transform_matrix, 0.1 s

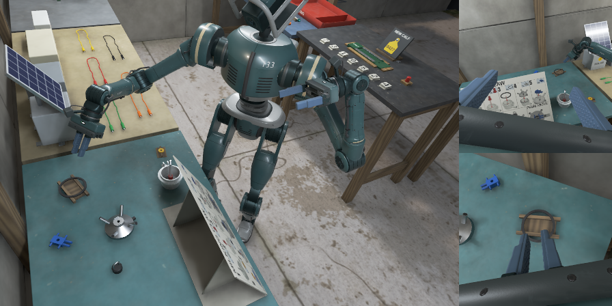R 594 -427 146, 62 -5 -79, -6 -100 2, 18. L 351 198 466, 64 -74 -21, -76 -56 -33, 110. Base. Camera 1155 282 983, -69 -20 -70, -39 91 12
right matrix: 0.785 -0.058 0.617 0.594 -0.032 -0.998 -0.052 -0.427 0.619 0.021 -0.785 0.146; gripper: 0.018
left matrix: -0.131 -0.758 0.639 0.351 -0.370 -0.561 -0.741 0.198 0.920 -0.333 -0.207 0.466; gripper: 0.110
base: 0.000 0.000 0.000

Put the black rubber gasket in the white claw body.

right matrix: 0.761 -0.196 0.619 0.611 -0.141 -0.980 -0.137 -0.458 0.634 0.017 -0.773 0.113
left matrix: -0.130 -0.758 0.639 0.351 -0.370 -0.561 -0.741 0.198 0.920 -0.333 -0.207 0.466
